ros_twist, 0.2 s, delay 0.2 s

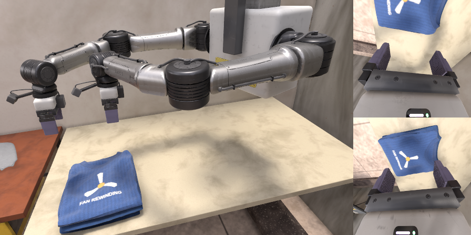R 706 -204 332, 7 -2 -100, -27 -96 0, 91. L 523 -152 332, 7 -1 -100, -27 -96 -1, 94. Base. Camera 692 569 688, -45 -75 -49, -84 54 -6

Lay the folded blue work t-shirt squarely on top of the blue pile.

finished: true
